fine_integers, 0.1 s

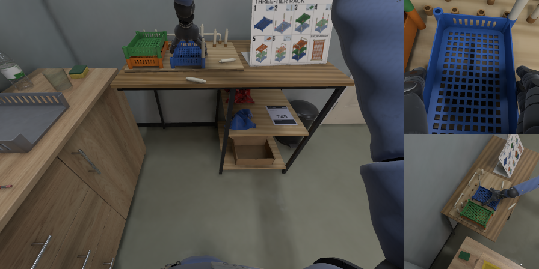R 1075 23 54, 59 0 -81, -1 -100 0, 152, tips 0 -92 177, 15 89 178, -15 91 178. Base. Camera 137 -6 379, 69 -3 -72, -5 -100 0
107451,2333,5357,29881,-140,9668,15230,0,-9167,17717,1517,8941,17843,-1517,9096,17814,0,0,0

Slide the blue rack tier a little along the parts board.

107499,2359,8289,29875,-142,9694,15230,0,-9076,17759,1517,8930,17852,-1517,8971,17872,11,9,2
